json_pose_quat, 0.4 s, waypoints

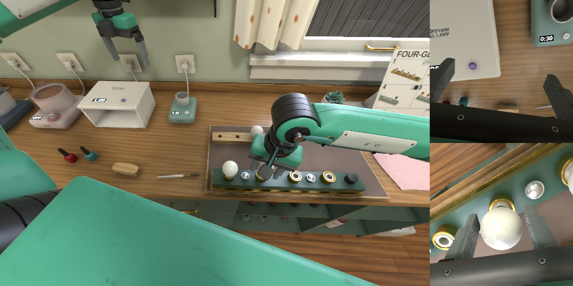R 379 -40 954, 1 0 -100, 6 100 1, 55. L 555 469 1119, 0 0 -100, 0 -100 0, 110. Base. Camera 126 26 1369, 58 20 -79, 32 -95 0
{"right": {"position": [0.379, -0.040, 0.954], "rotation": [0.005, 0.030, 1.000, 0.002], "gripper": 0.055}, "left": {"position": [0.555, 0.469, 1.119], "rotation": [0.001, 1.000, 0.000, -0.001], "gripper": 0.110}, "base": [0.000, 0.000, 0.000]}

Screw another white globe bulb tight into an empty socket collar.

{"right": {"position": [0.380, -0.040, 0.955], "rotation": [0.005, -0.220, 0.976, 0.000], "gripper": 0.037}, "left": {"position": [0.556, 0.468, 1.119], "rotation": [0.000, 1.000, 0.000, -0.001]}}
